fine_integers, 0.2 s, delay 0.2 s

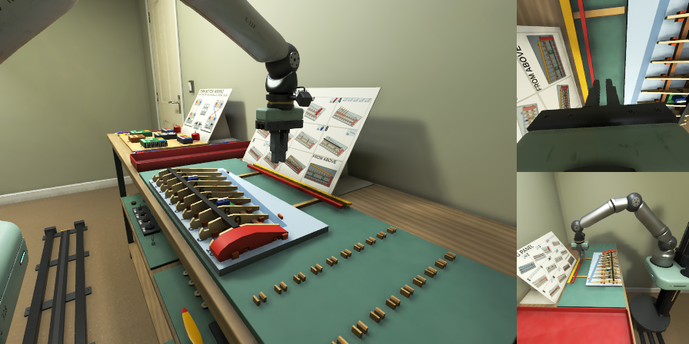R 655 57 94, 0 0 -100, -100 1 0, 11. Camera 265 -420 250, 54 78 -30, 82 -57 1
65533,5700,9435,22131,-22270,-22,1102

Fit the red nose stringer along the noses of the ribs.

68226,5601,6197,22161,-22296,43,1102
